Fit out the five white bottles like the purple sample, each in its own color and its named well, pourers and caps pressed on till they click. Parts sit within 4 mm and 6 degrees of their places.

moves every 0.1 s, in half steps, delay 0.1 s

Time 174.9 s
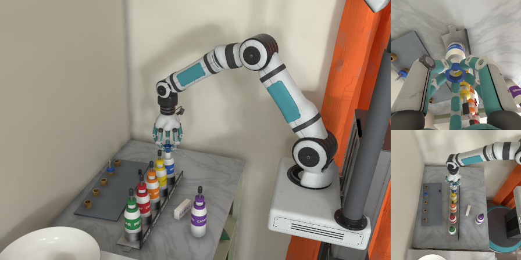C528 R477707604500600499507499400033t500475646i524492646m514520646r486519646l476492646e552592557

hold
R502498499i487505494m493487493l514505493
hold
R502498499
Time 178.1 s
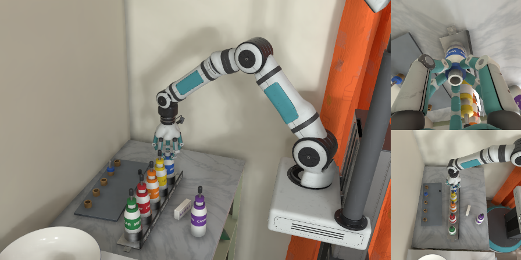C528 R477717604500600501507501400034t500474646i525492647m515520647r485520647l475492646e548596559

Rt500499500i501500499m501500499r500500499l499500499
R503492501i501500499m501501499r499501499
R503472501t500495500i505499500m503505500r496505500l495498500
R498452501t500494500i506498500m505507500r495507500l494498500
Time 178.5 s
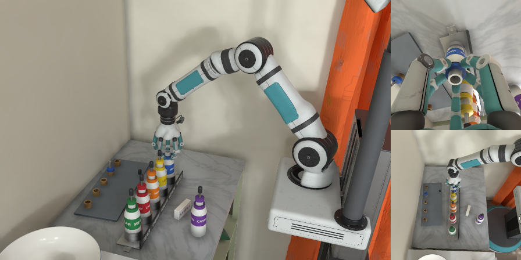C528 R477716603500600501507501400037t500472647i526491646m516521647r485521646l474492646e549595558

R478440503499506503500m504505500r496505500
R450446505500514507500m502503500
R426476510501522512500i501500500
R413512511502528513500
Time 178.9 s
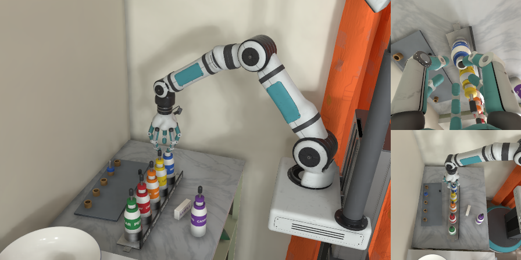C528 R472705604497600501502501400051t500466647i532489646m520527647r480527646l468490646e550594557

R409530512500530514500
R408534510501530516500
R410536511501530516500
R410538511501530516500
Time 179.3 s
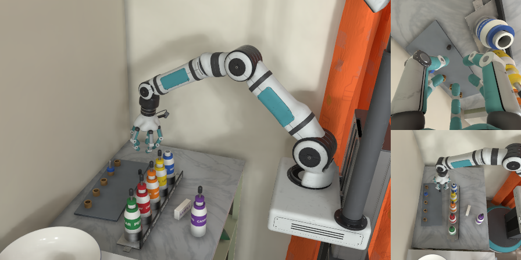C528 R451710607488599503480501402051t500466647i532490646m520528647r480527646l468490646e540604560

R409538512503532518500
R409536512503530518500
R412536510501528516500
R419536510502526513500
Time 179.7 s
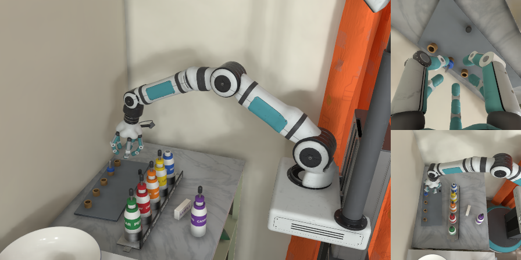C528 R430718609478597508458498409051t500466647i532490646m520528647r480527646l468490646e529620562

R442534508501516509500
R466528504
R487514502
hold
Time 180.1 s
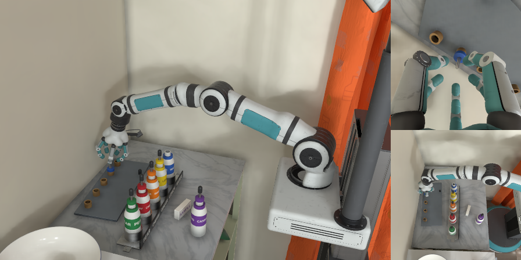C528 R417726611474596511447496415051t500466647i532490646m520528647r480527646l468490646e522637563

hold
hold
R500522500t500502500i499500500m499499500r501499500l501500500
R500546500t500505500i496501500m497496500r503497500l504501500
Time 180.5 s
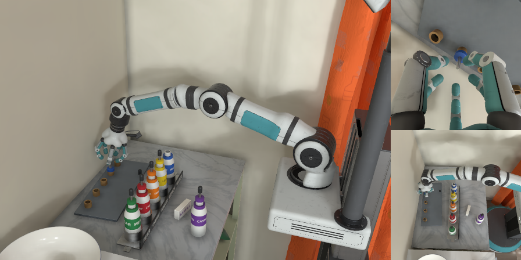C528 R416727611473596511448496415051t500466647i532490646m520528647r480527646l468490646e522637563

R502556499
R503550501501500502500t500505500i496501500m497496500r502497500l504501500
R504538499t500505500i496501500m497496500r502496500l504501500
R504524499t500505500i496501500m497496500r502496500l504501500
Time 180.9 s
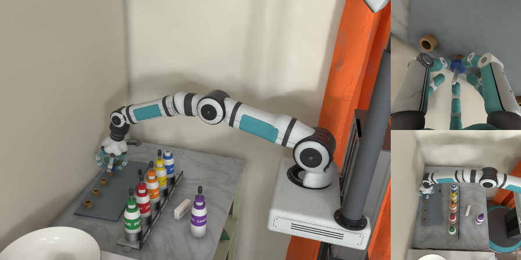C528 R416738611473596512448496415043t500471647i529491646m517524647r483525646l471491646e520644563

R503510501t500505500i496502500m497496500r503496500l504501500
Rt500505500i496502500m497496500r503497500l504502500
Rt500505500i496502500m497496500r503497500l504502500
Rt500503500i495501500m498498500r503496500l504502500
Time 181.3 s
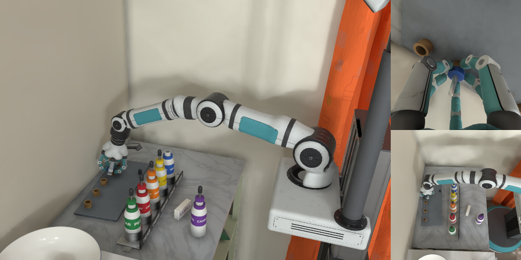C528 R416741611473596512448496415032t500477647i524492646m514520647r485520646l476492646e520646563

Rt500500499i495501500m500500499l504501500
Ri500500499r500500499l505501500
Rt500507497i492502496m494491496r505494496l507502497
Rt500514494i485505491m490485492r509487492l514505492
R502494499i484505492m490485492
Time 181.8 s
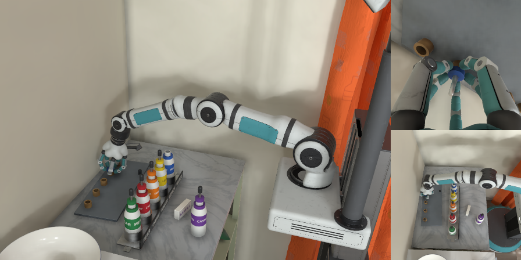C528 R416741611473596512448496415029t500478646i523493647m514519647r487519646l479493647e520646563

R502472499
R504446499t500511495l512504493
R518420497t500512494i484505491m490485491r509487492l513504492
R537410497t500511495i485505492m491486492r508488493l512504493
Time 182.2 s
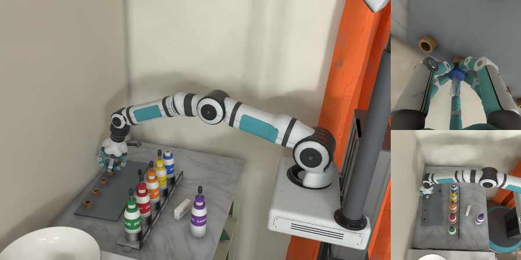C528 R416736611473596512448496415027t500480646i522493646m513518647r487518646l480494646e521642563

R559414494499500498500t500512495i484505492m490485492r509488493l513504493
R579430492498500497500t500514494i482506491m489483490r510486492l515505492
R594446491497500495500t500515492i480506489m488482488r511484490l517506490
R600456490498500494500t500516491i479507488m487481487r512484489l518506489
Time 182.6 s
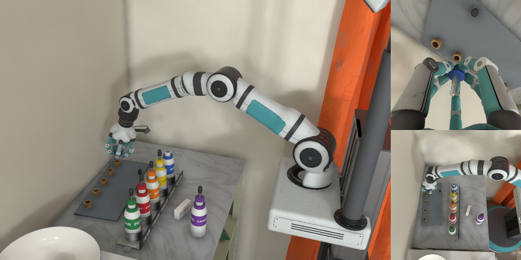C528 R428718610473596512448496415026t500480647i521493646m513518647r487518646l480494646e529619561

R601462488498500494500
R603462487498500494500m488480487l518506490
R604462489497500495500
R602462490497500495500
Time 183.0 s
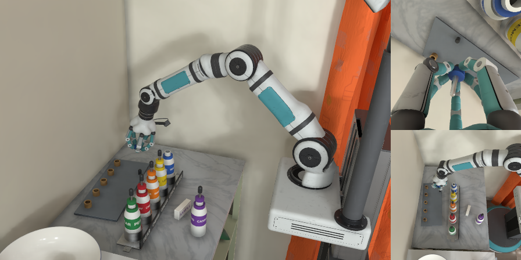C528 R449709607476597511447497415026t500480647i521494646m512518647r487518646l480494645e543600557

R601464491498500494500
R592468490498500494500
R572482492
R548496496
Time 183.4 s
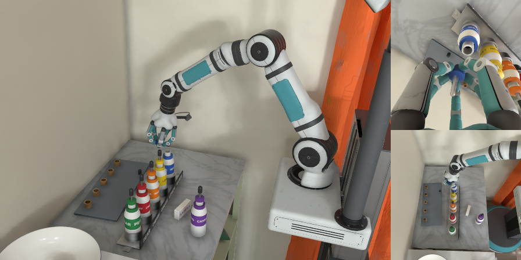C528 R471702605479597509447497415026t500480647i521494646m512518647r488518646l480494645e558587553

R523500499t500513493i482505490m490483490r510486491l514505492
Rt500511495i485504492m492485492r509489494l511504494
R503498501
hold
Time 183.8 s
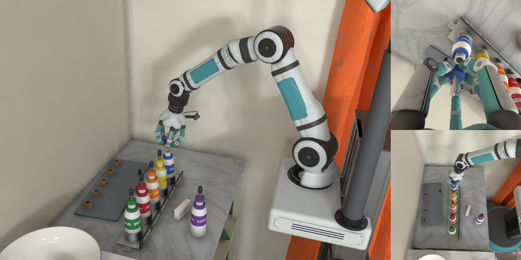C528 R477701604480598509447497415026t500480647i521494646m513518647r488518646l480494645e561585551

Rr509489493
hold
R503504501
R503514501498500501500
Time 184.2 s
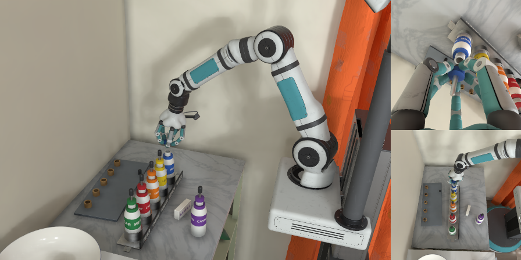C528 R477701604480598509447497415026t500480647i521493647m513518647r488518646l480494646e561585551

R503520501
R503518501
R504514499
R504514499
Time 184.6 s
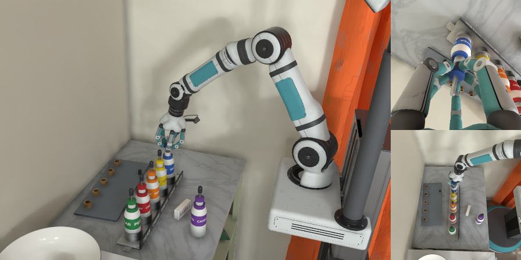C528 R477706604480598508447496415026t500480647i521493647m513518647r488518646l480494646e560586553

R503514501
R502516499
R502518499
R503522501
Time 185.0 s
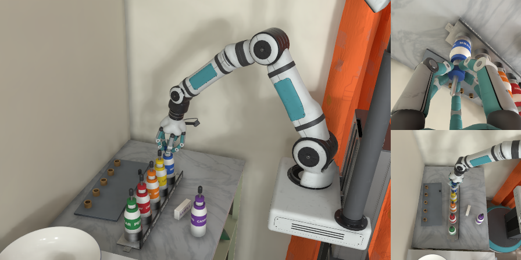C528 R477709604480598508447496415026t500480647i521493647m513518647r488518646l480494646e559587554

R503520501
R504520499t500512494i484506491m491484491r509488493l512504494
R502522499t500514492i482506489m490482489r510486491l514505492
R503520501t500515492i481506489m487482488r511484489l518505490
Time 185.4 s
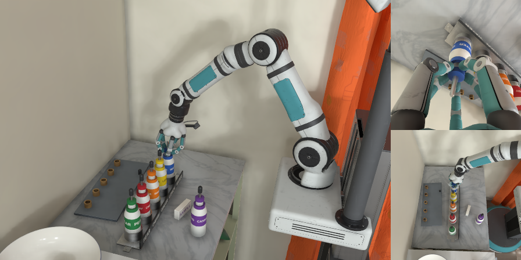C528 R477711604479597509447496415026t500480647i521494646m513518647r488518646l480494645e557588554

Rt500515492i480506489m487481488r512483489
Ri480506489
hold
R502516499t500508496i490503495m493490494r506491495l510503495
R502512499t500501500i499500500m500499500r501500500l501500500
R503508501t500499500i501500500m500501500r500501500l499500500
R503504501
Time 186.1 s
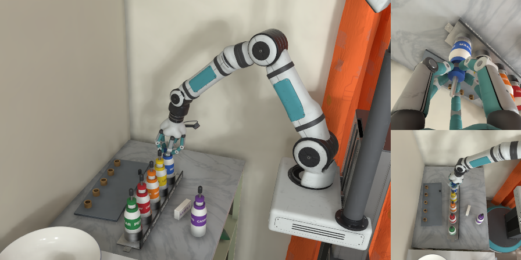C528 R477711604479597509447496415028t500479647i522493646m513519647r487519646l479494646e557588554

R503500501t500499500i501500500m501500500r500500499l499500500
R503496501m501500500r499500500
R504482499t500496500i503499500m502502500r498503500l497499500
R503458498t500496499i504499499m502503499
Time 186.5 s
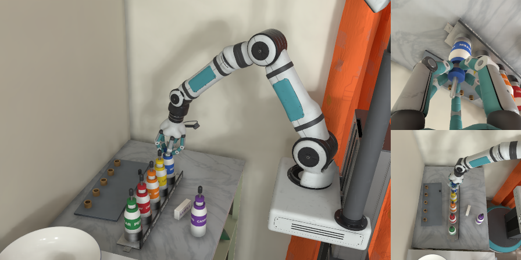C528 R477711604480598508447496415031t500478647i523493646m514521647r486520646l478493646e557588554

R500434500i502499500m501502500
R497414502500498500500t500498500m501501500r499500500
R485422506501490497500m501500500
R465452512500478493500r500500501l499499501
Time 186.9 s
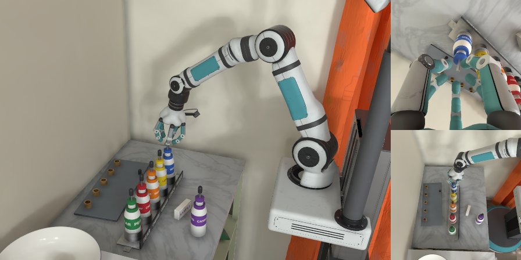C528 R476696604479597508449496414037t500474646i526492646m515523647r484522646l476493646e562584551

R450490515498470489500m500499500
R446516518498466487500
R448530516499466488500
R450536515499466488500
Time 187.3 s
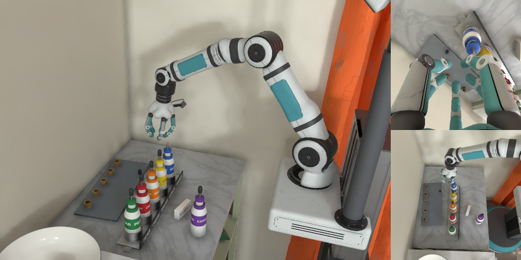C528 R466695608487599503469499405037t500473646i526492646m516522647r484522647l475492647e555590555

R450540515499466488500
R450548515499468488500
R451560517500470490500
R453576516500470490500
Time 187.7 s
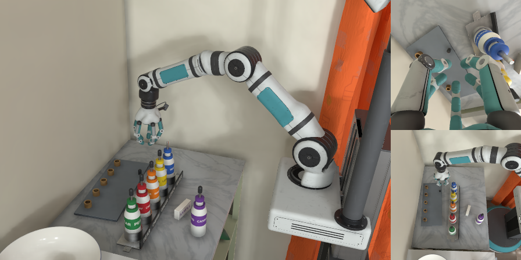C528 R454706611496600500494500400037t500473646i526492646m515522647r484522647l475492647e541604561

R462586512500478493500
R476592507
R491580504501498502500
R498558501
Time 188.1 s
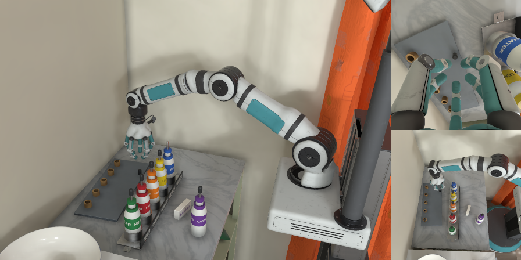C528 R447725613501600500507500400037t500473646i526492646m515522647r484522647l475492647e530623566

R502534499
hold
hold
hold
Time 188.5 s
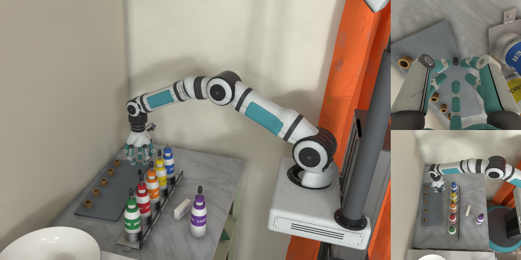C528 R447731613500600500507500400037t500473646i526492646m515522647r484522647l475492647e528627567

R502518499t500503500i497501500m498497500r502497500l503501500
R502540499t500505500i496501500m497496500r503495500l505501500
R502548499i496501500m497496500l505502500
R500542500t500505500i495501500m497495500r503495500l505502500
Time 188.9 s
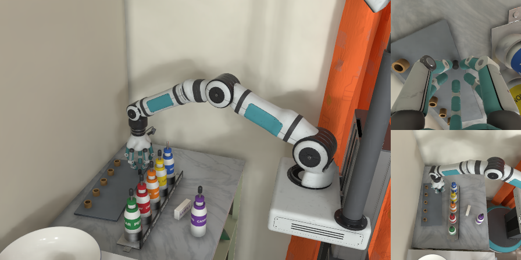C528 R447737613500600500507500400030t500477646i523493646m514519647r486519647l477493647e527630567

R502532499t500505500i495501500m497495500r503495500l505502500
R503520501t500505500i495501500m497495500r503495500l505502500
R503508501t500505500i495502500m497495500r504495500l505502500
Rt500505500i495502500m496495500r504495500l506502500
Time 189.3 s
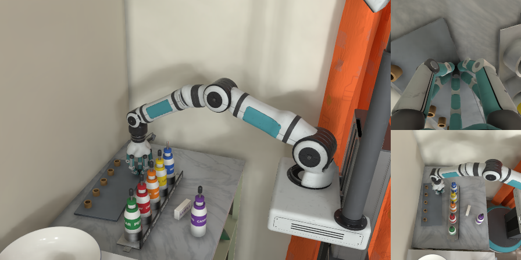C528 R447744613500600500507500400018t500483647i518494647m510514647r489514647l483495647e526634568

R502498499t500505500i495502500m496495500r504495500l506502500
Rt500505500i495502500m496495499r504495499l506502499
Rt500500499i495502500m499499499r501499499
Rt500505497i494502496m495494495r505494495l507502496
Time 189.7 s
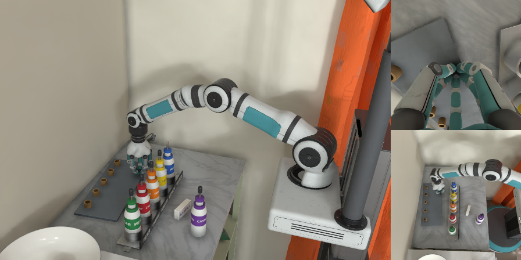C528 R447744613500600500507500400011t500486648i514495648m508511648r492511648l487496648e526635568

Rt500509495i489504493m492489492r508489492l512504493
Rt500512493i485505489m489485489r511485489l516505489
R503494501
R503474501i486505491
